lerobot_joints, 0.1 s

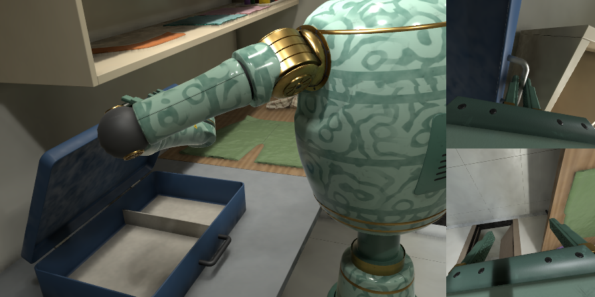R joints -1 6 16 120 35 -122 76, 360 -410 183, 27 -32 -91, 77 64 0, 110. L joints 44 74 -77 129 -5 -120 57, 441 427 445, 80 54 27, -22 -14 96, 10. Torso joints 468. Base. Camera -601 719 748, 81 -43 -39, -50 -86 -9
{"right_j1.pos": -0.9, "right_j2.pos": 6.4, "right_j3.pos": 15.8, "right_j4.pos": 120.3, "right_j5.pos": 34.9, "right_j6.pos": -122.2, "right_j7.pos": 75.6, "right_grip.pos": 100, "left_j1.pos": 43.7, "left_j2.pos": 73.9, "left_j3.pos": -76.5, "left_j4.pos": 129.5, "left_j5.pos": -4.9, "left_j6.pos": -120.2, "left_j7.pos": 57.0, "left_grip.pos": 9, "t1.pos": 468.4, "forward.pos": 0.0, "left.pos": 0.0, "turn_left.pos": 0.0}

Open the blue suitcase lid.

{"right_j1.pos": -0.7, "right_j2.pos": 6.3, "right_j3.pos": 15.7, "right_j4.pos": 120.1, "right_j5.pos": 34.7, "right_j6.pos": -122.4, "right_j7.pos": 75.7, "right_grip.pos": 100, "left_j1.pos": 44.1, "left_j2.pos": 73.5, "left_j3.pos": -76.6, "left_j4.pos": 127.6, "left_j5.pos": -5.5, "left_j6.pos": -118.5, "left_j7.pos": 57.4, "left_grip.pos": 7, "t1.pos": 468.2, "forward.pos": 0.1, "left.pos": 0.0, "turn_left.pos": 0.0}
